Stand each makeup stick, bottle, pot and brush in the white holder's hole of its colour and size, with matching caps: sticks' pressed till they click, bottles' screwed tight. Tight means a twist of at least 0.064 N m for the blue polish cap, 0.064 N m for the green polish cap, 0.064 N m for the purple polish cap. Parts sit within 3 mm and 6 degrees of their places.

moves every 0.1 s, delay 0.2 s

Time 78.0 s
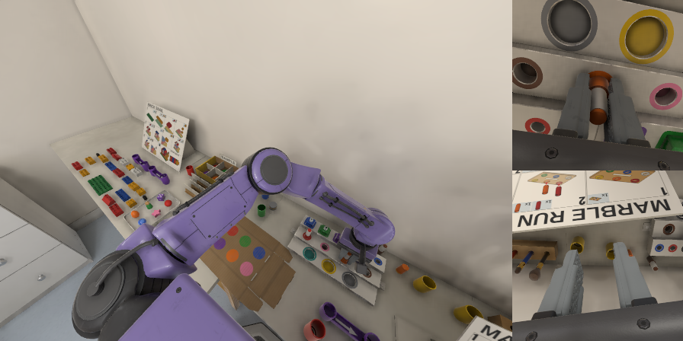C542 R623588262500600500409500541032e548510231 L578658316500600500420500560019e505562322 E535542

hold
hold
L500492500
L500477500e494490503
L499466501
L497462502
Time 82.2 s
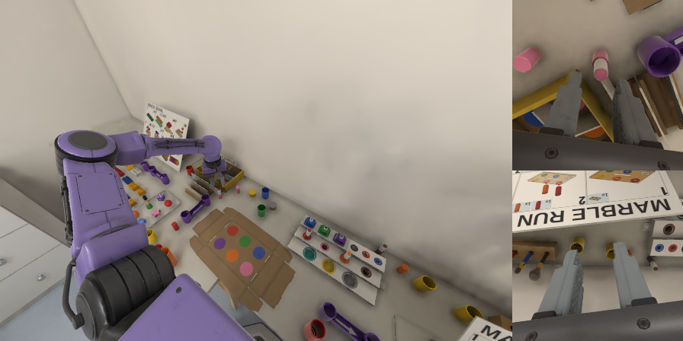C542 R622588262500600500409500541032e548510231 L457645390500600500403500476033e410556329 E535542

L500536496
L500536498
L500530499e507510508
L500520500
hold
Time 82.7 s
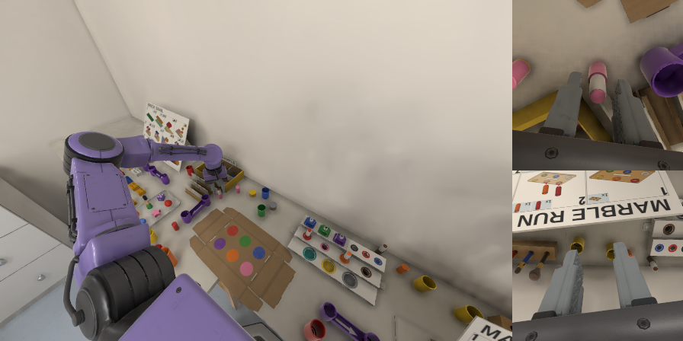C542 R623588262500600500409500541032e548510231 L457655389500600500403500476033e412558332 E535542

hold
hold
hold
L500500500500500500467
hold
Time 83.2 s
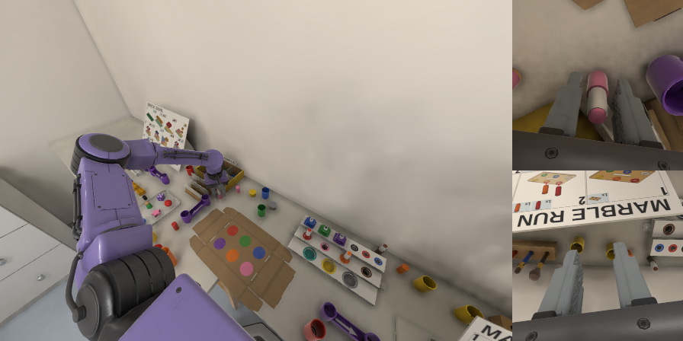C542 R623587262500600500409500541032e548510231 L457660389500600500403500476033e413560333 E535542

hold
hold
L500497500
L500485500
L502470499
L509457495500504500500e490488489
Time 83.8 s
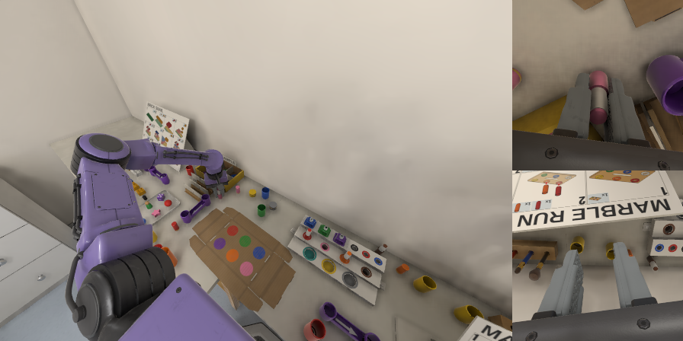C542 R622587262500600500409500541032e548510231 L457660389500600500403500476019e413560333 E535542

L519451489500507500500
L532454480500511500500
L545461473499513500500e510477498
L554469468499514500500e518476502
L559476465499514500500e525476506
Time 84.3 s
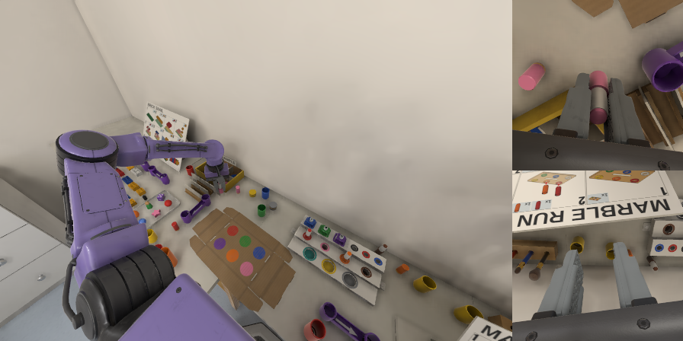C542 R623588262500600500409500541032e548510231 L463645386500600501401500483019e412554329 E535542

L562481463499514500500e530477508
L563485462500514500500e535478509
L564488461500514500500e539480510
L565491461500514499500e543482509
L566493461499515499500e546484509
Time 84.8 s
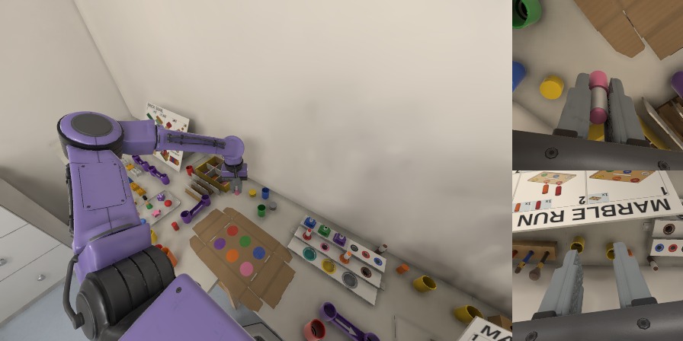C542 R623588262500600500409500541032e548510231 L485636373499600500400499501019e423545332 E535542

L566496461499515499500e549486509
L566497461499515499500e552489508
L566499461499514499500e554491506
L566501461499514499500e556495504
L566502461499514499500e557498502
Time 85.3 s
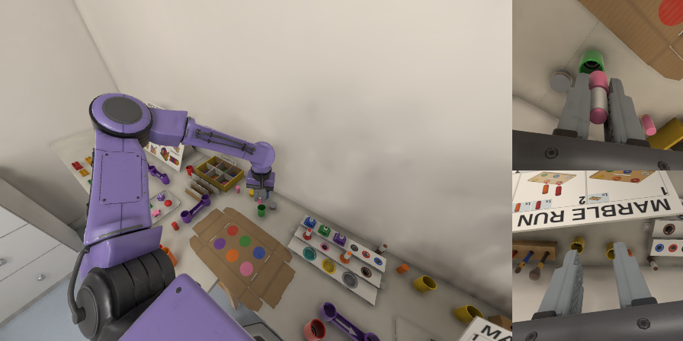C542 R622588262500600500409500541032e548510231 L507633360499600500402499518019e437539334 E535542

L566504461500514499500e558501501
L566505461500514499500e559504498
L566507461500514499500e560508496
L566510461499515499500e560512494
L566513461499515499500e560516492
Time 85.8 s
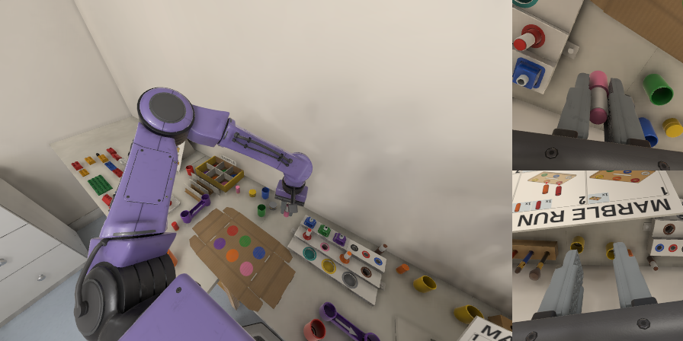C542 R622588262500600500409500541032e548510231 L533634344499600500407499538019e464538335 E535542

L564517462499514499500e559520490
L559523466500514499500e555525489
L551530470500512498500
L536534479500510498500
L521535488
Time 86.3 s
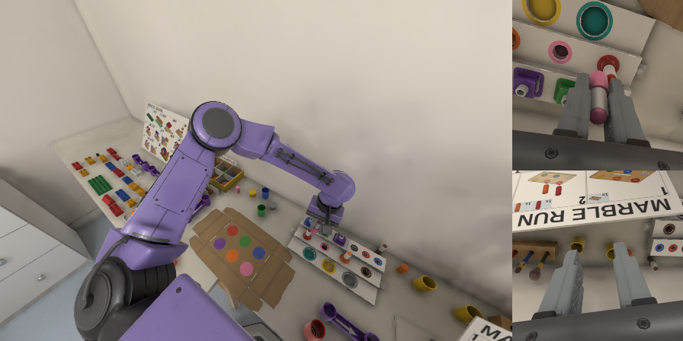C542 R622588262500600500409500541032e547510231 L557640330498600500416499554019e486546331 E535542

L509526495
hold
hold
hold
hold
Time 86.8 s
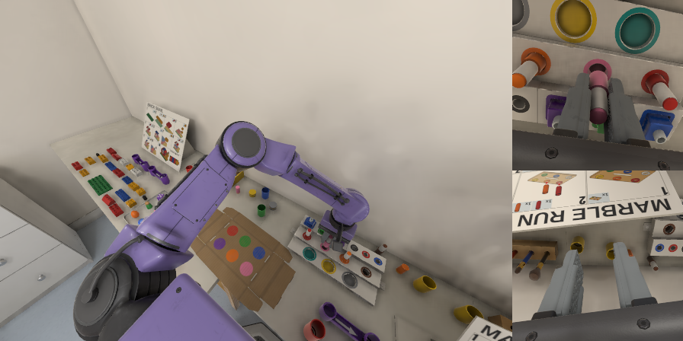C542 R622588262500600500409500541032e548510231 L564650326500600500420500560019e492552330 E535542

hold
L500506500
L500511500
L500515500
L500516500
L500515500
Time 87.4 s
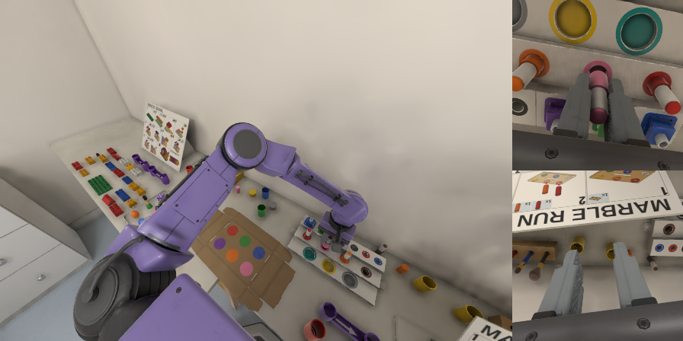C542 R622588262500600500409500541032e548510231 L564652326500600500420500560019e493553330 E535542

L500514500
L500510500e502508502
hold
hold
hold
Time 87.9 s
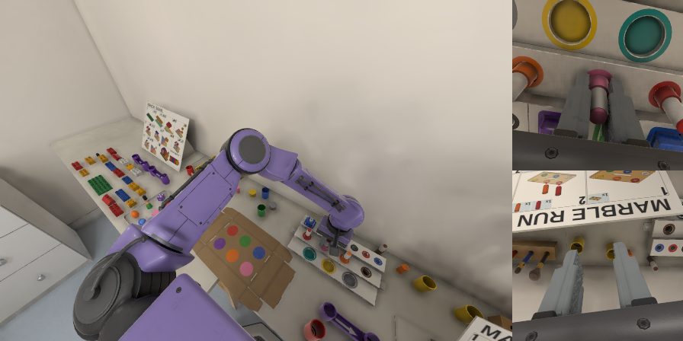C542 R622588262500600500409500541032e548510231 L564657326500600500420500560019e494556330 E535542

hold
hold
L500501500500500501514
hold
hold
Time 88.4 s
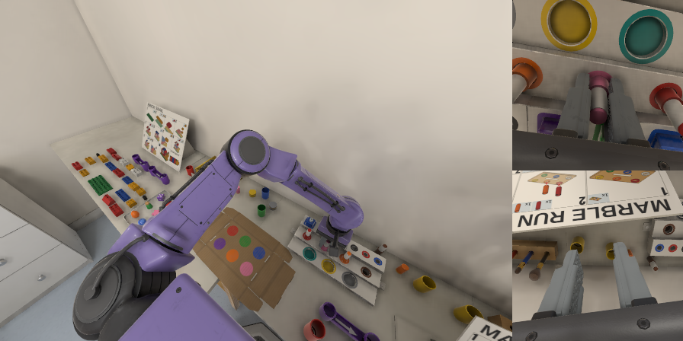C542 R622588262500600500409500541032e548510231 L564658326500600500420500560032e494556331 E535542

L500500500500500500500
L500492500
L500477500
L499465501
L497461502
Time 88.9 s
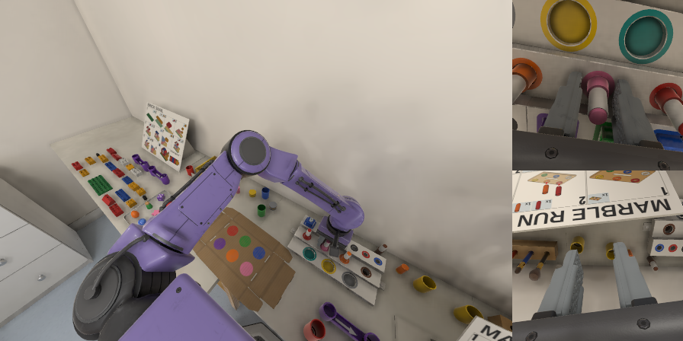C542 R622588262500600500409500541032e548510231 L564656326499600500420500560033e494556330 E535542

L488467510e479482505
L473477521e469486512
L459486534e458489518
L449492543e450491520
L443497547e447495520
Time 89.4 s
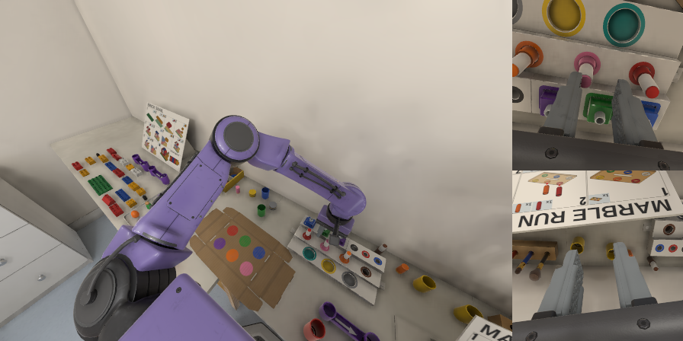C542 R622588262500600500409499541032e547510231 L558644331500600500420500560033e485548333 E535542

L442499548e445498518
L441501548e445501516
L441502548e445503513
L440503549500499500500e446506510
L440504549e447508507
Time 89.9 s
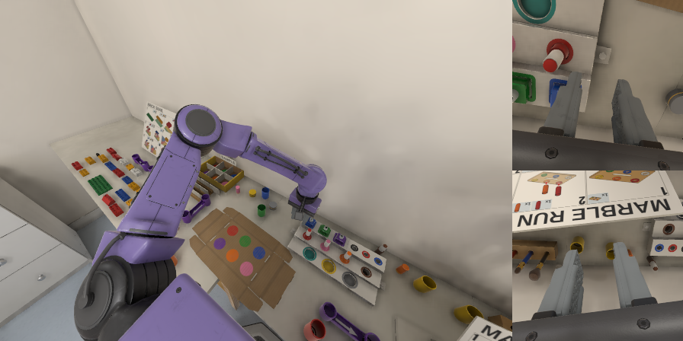C542 R622588262500600500409500541032e548510231 L537644349500600500420500560033e464547339 E535542

L440504549e449510505
L441504549e452511503
L441504549e455513501
L441503549e458514499
L440504549e460516498
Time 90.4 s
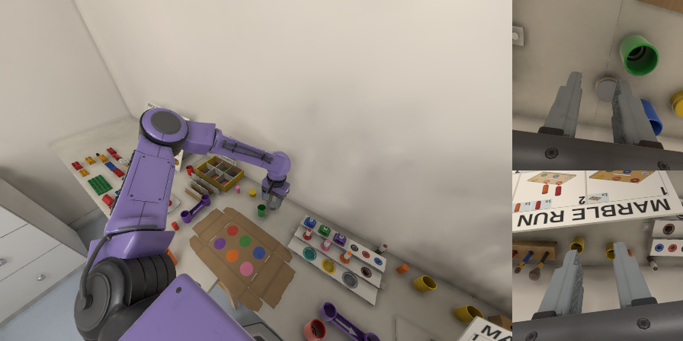C542 R623588262500600500409500541032e548510231 L514645368501600500420501559033e445551342 E535542

L440503549e464516497
L440504549e468517497
L440503549e473516497
L444503546e478515497
L451502540501499501500e484512498
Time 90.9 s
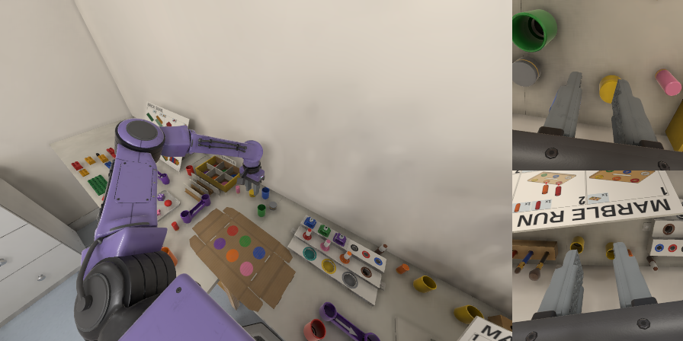C542 R623588262500600500409500541032e548510231 L494646385501600500420501559033e433555341 E535542

L463502530
L478501518
hold
hold
L499499501
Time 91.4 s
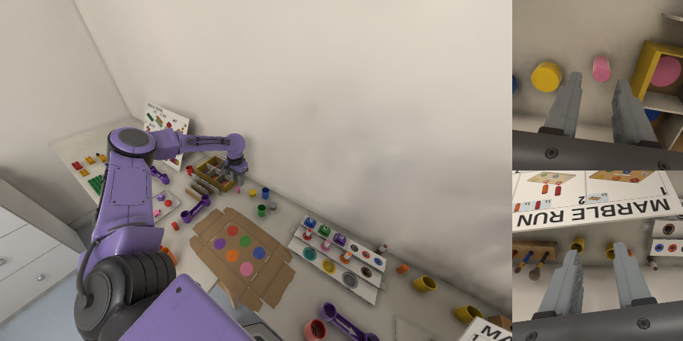C542 R623588262500600500409500541032e548510231 L479647397500600500419500559033e427560340 E535542

hold
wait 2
L500511500
L500521499
L500533499
L500537500
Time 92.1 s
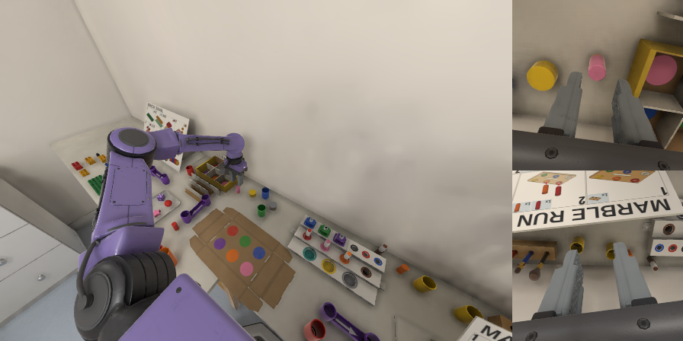C542 R622588262500600500409500541032e548510231 L478648398500600500419500559033e426560340 E535542

L500534500
L500527500
L500517499
hold
hold
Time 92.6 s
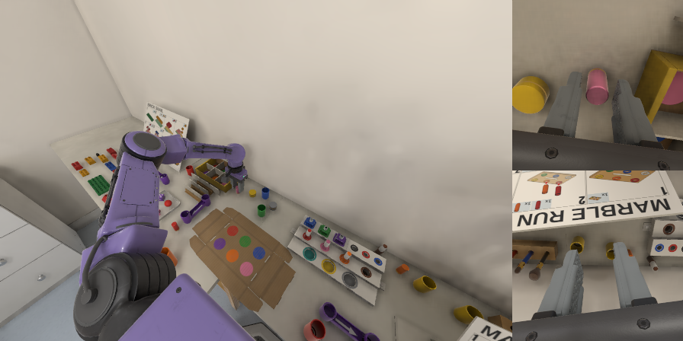C542 R622588262500600500409500541032e548510231 L478661398500600500419500559033e430565342 E535542

hold
hold
L500500500500500500467
hold
hold
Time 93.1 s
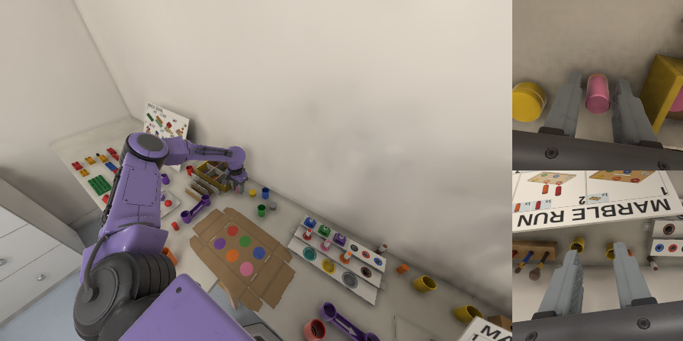C542 R622588262500600500409500541032e548510231 L478662398500600500419500559033e431565342 E535542

hold
L500497500
L501484499e493497497
L504468497
L511452491
L519443484499500500500
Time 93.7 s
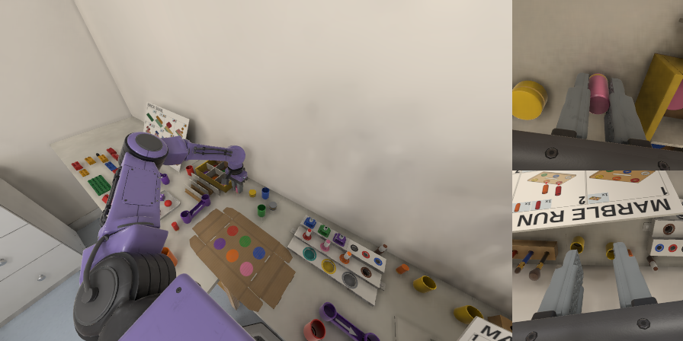C542 R622588262500600500409500541032e548510231 L478660397500600500419500559020e430565342 E535542

L529444475
L538449468499501500500e502475493
L546458461e509476495
L550466457e515477497
L554473454e523477499
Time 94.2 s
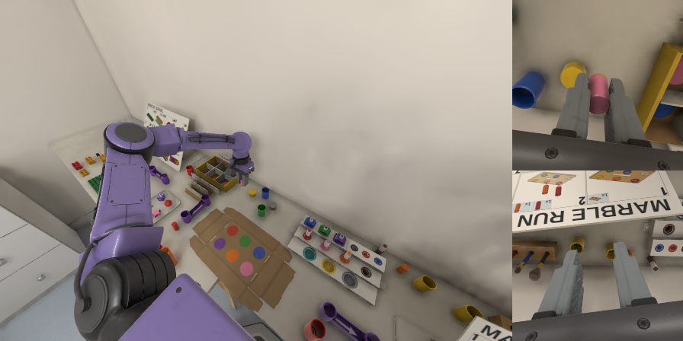C542 R622588262500600500409500541032e548510231 L489639389500600500419500559020e428555339 E535542

L555480452e528478500
L557486452e534479500
L558490451e538481500
L558494451e542483499
L558497450e545485498
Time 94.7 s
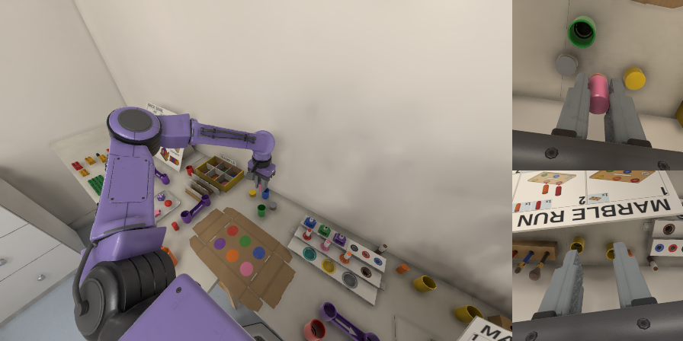C542 R622588262500600500409500541032e548510231 L508631373500600500420500559020e436548339 E535542

L558500450e548488497
L558502451e550491496
L558505451e552494495
L558507451e554496492
L558509451e556499490
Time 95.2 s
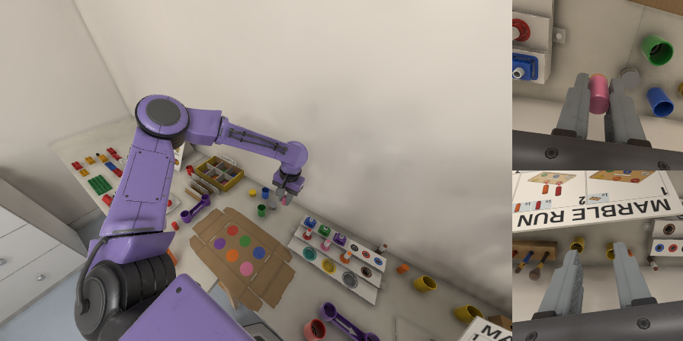C542 R622587262500600500409500541032e548510231 L529630355499600500420499559020e453542338 E535542

L558511451e557503487
L557514451500501499500e557507485
L556516453e556511484
L549518459
L540518467
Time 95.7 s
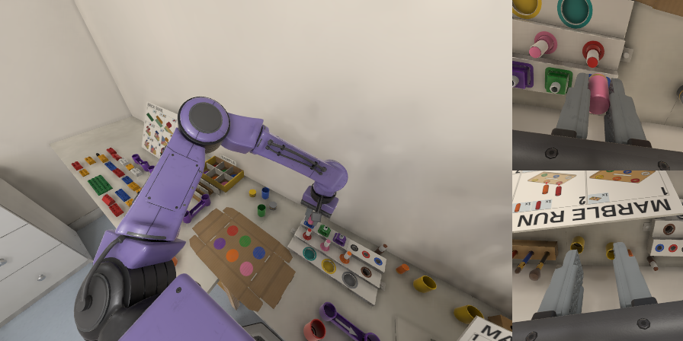C542 R622588262500600500409500541032e547510231 L551634337499600500420499560020e474541334 E535542

L526515478
hold
hold
hold
hold
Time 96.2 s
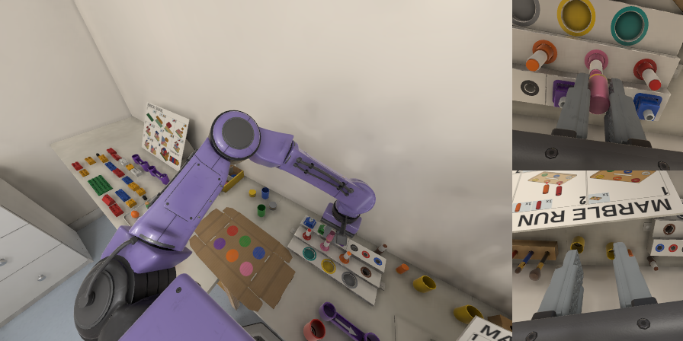C542 R622588262500600500409500541032e547510231 L563640326500600500420500560020e489546329 E535542

hold
L501506500
L501513500
L500519500
L500522501
L500523501
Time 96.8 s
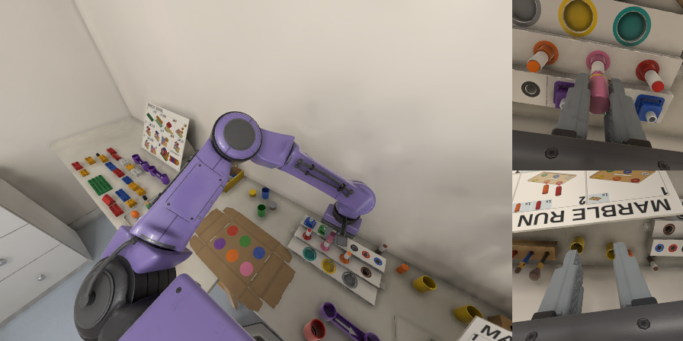C542 R622588262500600500409500541032e548510231 L564642326500600500420500560020e491547329 E535542

L500524501e506515503
L500522500
L500519499
L500516499
L499514499
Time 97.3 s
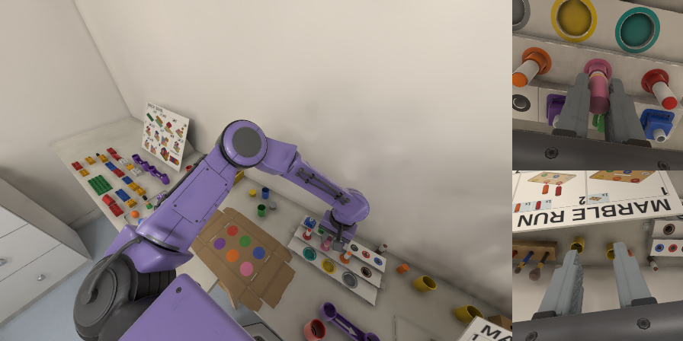C542 R622588262500600500409500541032e548510231 L564650326500600500420500560020e492551329 E535542

L499514500
L499513500
L499508500
L499502500
L499498500499500501500
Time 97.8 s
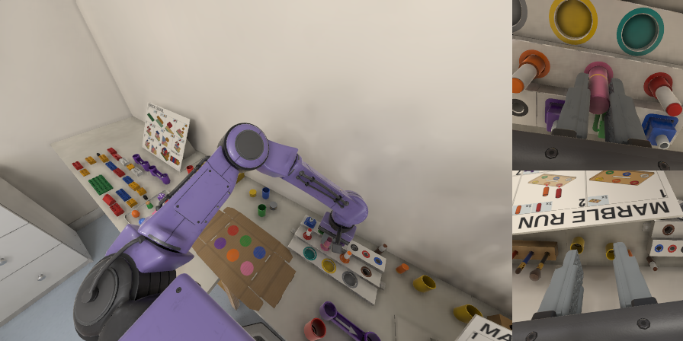C542 R623587262500600501409500541032e548510232 L565651327501600501420500560020e494552330 E535542

L499494500
L499493500
hold
hold
hold
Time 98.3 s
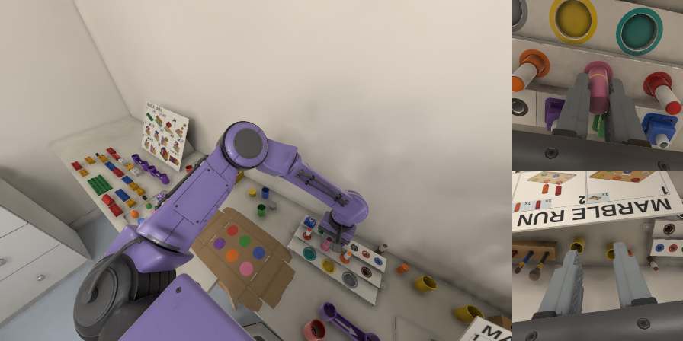C542 R622587262500600500409500541032e547510231 L564650326500600500420500560020e492551329 E535542

hold
hold
L500505500
L500509499
L500510499
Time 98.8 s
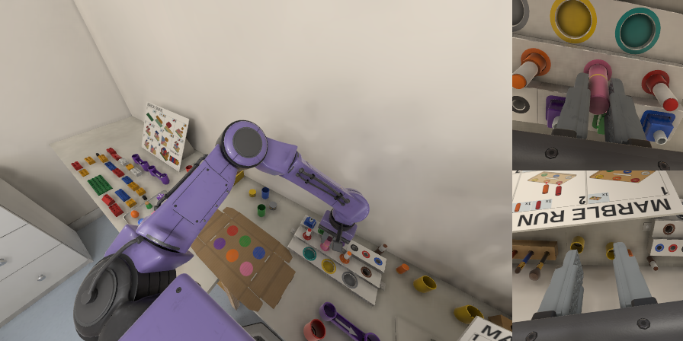C542 R622587262500600500409500541032e547510231 L564650326500600500420500560020e492550329 E535542

hold
hold
hold
hold
L500503500499500500513
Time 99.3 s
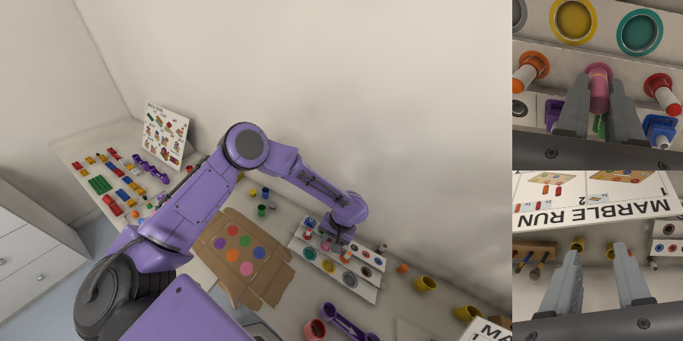C542 R623587262500600500409500541032e548510231 L564651326500600500420500560020e494551329 E535542

hold
hold
L500500501500500500500
L499497500
L499486500e495495502
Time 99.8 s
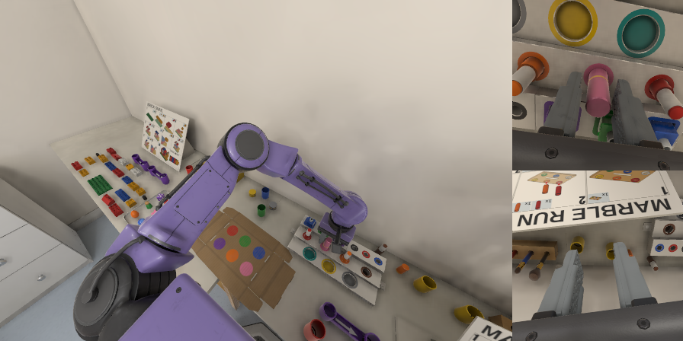C542 R622587262500600500409500541032e547510231 L564652326500600499420500560033e493552329 E535542

L499474501
L493470502
L484473502
L465480505
L448486508e455478512
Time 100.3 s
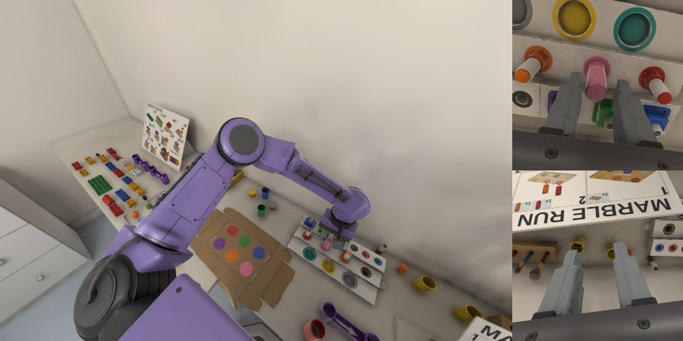C542 R622588262500600500409500541032e547510231 L563646326500600500420500560033e491549329 E535542

L435491511e444478514
L428494511e438481513
L425497511e435484510
L424498511e433488507
L424500511e430492504
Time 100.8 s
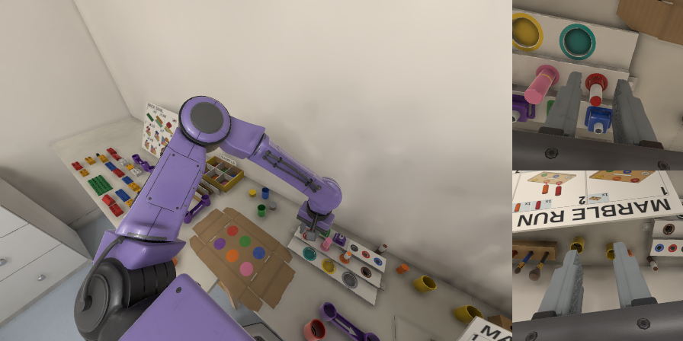C542 R623588262500600500409500541032e548510231 L543641330501600500420500560033e475541333 E535542

L424500511e428496501
L424501511500499501500e426501497
L424502511e423506493
L424502511e421512487
L424503511e418518481
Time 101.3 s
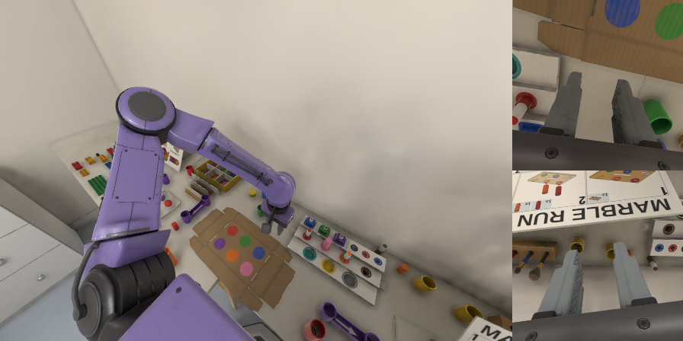C542 R623588262500600500409499541032e548510231 L514641334501600500420501560033e448538335 E535542

L424503511e416525474
L427504509e422526468
L441504506499501501500e455498467
L455505501498501501500e502456467
L466503503e547422466
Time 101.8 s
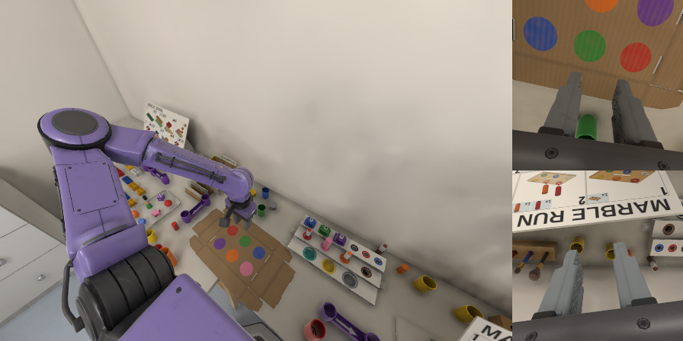C542 R623587262500600500409500541032e548510231 L484641339501600500420501559033e412545325 E535542

L471501506501499502500e560422467
L473499508e555441471
L470499509e544459474
L457501510e540467475
L443503511e534474478
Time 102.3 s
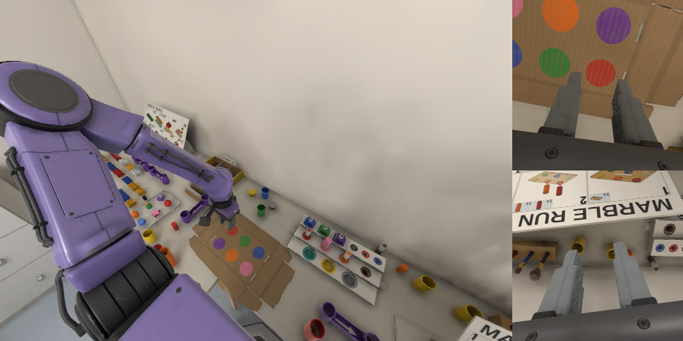C542 R622588262500600500409499541032e547510231 L473642340500600499420500560033e424524316 E535542

L432504513e525482482
L427504513e513490489
L425504513e502497495
L424505513e493502500
L424507512e487506504
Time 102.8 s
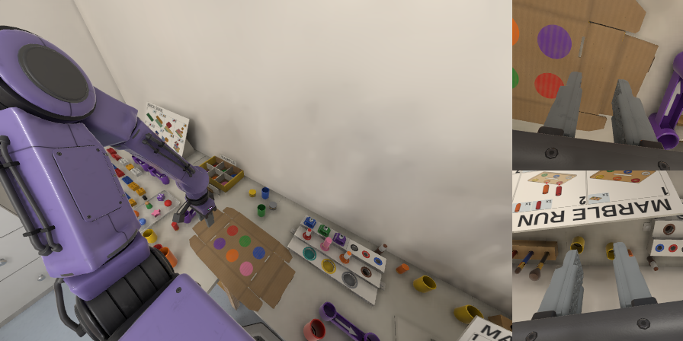C542 R622588262500600500409500541032e547510231 L451644344500600499419501559033e435515308 E535542

L426507511e483509507
L434507509500500501500e483510508
L446506507e485509507
L464505504e490507506
hold
